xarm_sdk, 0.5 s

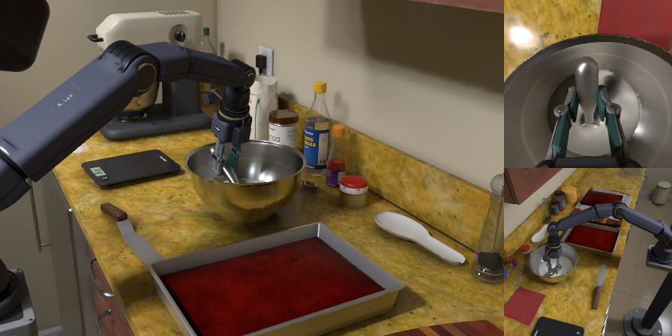R 637 294 96, 0 31 -95, 98 18 5, 26. Camera 151 -779 563, 43 82 -37, 89 -46 1
arm.set_servo_cartesian([637.1, 293.7, 96.1, 176.8, -17.9, 101.1])
arm.set_gripper_position(227)

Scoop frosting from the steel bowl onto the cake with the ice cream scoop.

arm.set_servo_cartesian([637.9, 279.3, 128.1, 176.6, -7.4, 101.2])
arm.set_gripper_position(1)
